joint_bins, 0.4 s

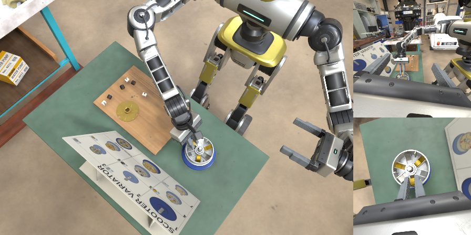R joints 89 15 -105 77 -76 52 -28, 498 46 64, 4 42 -90, 100 -9 0, 14. L joints 29 44 13 90 -49 101 -70, 403 283 307, 1 -100 -7, -96 1 -29, 110. Torso joints 410. Base. Camera 794 141 1002, -34 -20 -92, -56 83 3

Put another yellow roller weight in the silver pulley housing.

124 127 127 125 126 125 126 30 128 128 128 128 128 128 128 255 128 128 128 128
